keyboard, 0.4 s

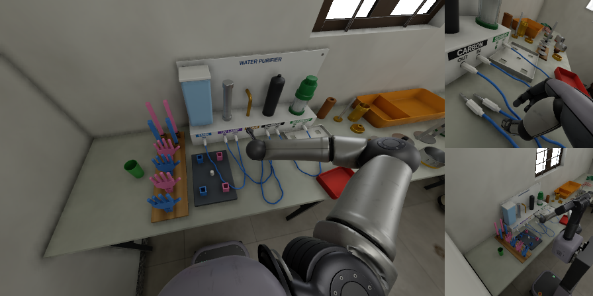R 198 547 391, -5 90 44, 99 -1 13, 13, tips 13 21 104, 13 57 105, 6 36 62, -8 34 56. Base. Head -11 53. Camera 624, 0 80 60, 100 0 0

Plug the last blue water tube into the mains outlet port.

> a2 f17 w23 e3
